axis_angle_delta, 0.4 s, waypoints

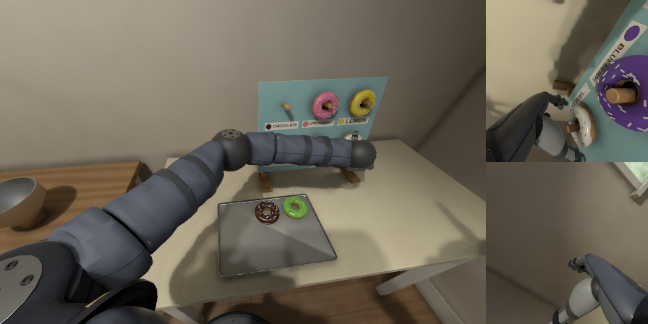R 473 -429 471, 100 2 -1, 2 -100 -3, 96, tips 15 -12 123, 21 106 124, 4 106 125, -13 107 122, -28 104 102. L 731 -127 158, 99 -10 0, 4 31 95, 94, tips 15 7 124, 24 -101 125, 6 -101 125, -10 -41 66, -22 -40 59. Head 24 42. Camera 127 34 532, 68 30 -67, 41 -91 0

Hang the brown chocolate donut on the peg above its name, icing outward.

right position: 0.0 0.0 0.0
left position: -6.7 1.3 0.4; rotation: -0.63 0.75 0.19 9.3; gripper: 9.4; thumb: 0.0 0.0 0.0; index: 0.0 0.0 0.0; middle: 0.0 -0.1 0.0; ring: 0.0 0.0 -0.1; little: 0.0 0.0 0.0
head: -0.2 0.0
